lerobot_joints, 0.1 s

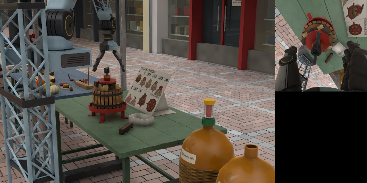R joints -41 42 -5 106 6 33 68, 574 395 323, 0 -1 -100, 82 -57 0, 152, tips 0 -93 176, 30 91 178, 0 91 178, -30 91 178. Torso joints 701. Camera -624 -1579 707, 57 79 -23, 81 -58 -1
{"j1.pos": -41.5, "j2.pos": 41.9, "j3.pos": -5.0, "j4.pos": 105.6, "j5.pos": 5.6, "j6.pos": 33.1, "j7.pos": 67.5, "grip.pos": 100, "thumb_x.pos": 0.0, "thumb_y.pos": -92.9, "thumb_z.pos": 176.0, "index_x.pos": 30.3, "index_y.pos": 90.7, "index_z.pos": 178.3, "middle_x.pos": 0.0, "middle_y.pos": 90.6, "middle_z.pos": 178.3, "ring_x.pos": -30.3, "ring_y.pos": 91.1, "ring_z.pos": 178.1, "t1.pos": 701.4}

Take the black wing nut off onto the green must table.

{"j1.pos": -43.9, "j2.pos": 41.8, "j3.pos": -6.7, "j4.pos": 105.8, "j5.pos": 7.5, "j6.pos": 33.1, "j7.pos": 73.1, "grip.pos": 100, "thumb_x.pos": 0.0, "thumb_y.pos": -93.4, "thumb_z.pos": 175.5, "index_x.pos": 30.3, "index_y.pos": 91.6, "index_z.pos": 178.1, "middle_x.pos": 0.0, "middle_y.pos": 91.0, "middle_z.pos": 178.5, "ring_x.pos": -30.3, "ring_y.pos": 90.8, "ring_z.pos": 178.2, "t1.pos": 701.4}
